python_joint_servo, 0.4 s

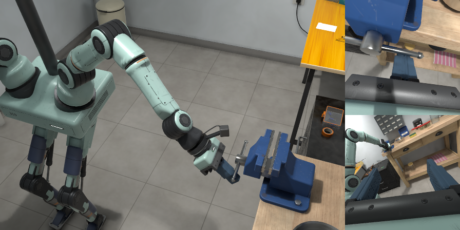R joints 14 16 5 99 63 87 70, 361 -92 1085, 0 100 -7, 96 -2 -26, 94. L joints 66 20 0 88 101 -17 97, 131 799 903, 1 76 -65, 100 3 5, 0. Torso joints 276. Camera 793 895 1717, -69 -29 -66, -37 93 -2
right.servo_j([0.247, 0.280, 0.079, 1.724, 1.108, 1.521, 1.228])
right.gripper.move(0.094)
left.servo_j([1.148, 0.350, 0.000, 1.529, 1.759, -0.292, 1.691])
left.gripper.move(0.000)
torso.move(0.276)

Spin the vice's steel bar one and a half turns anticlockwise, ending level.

left.servo_j([1.128, 0.240, 0.013, 1.679, 1.784, -0.316, 1.685])
left.gripper.move(0.005)
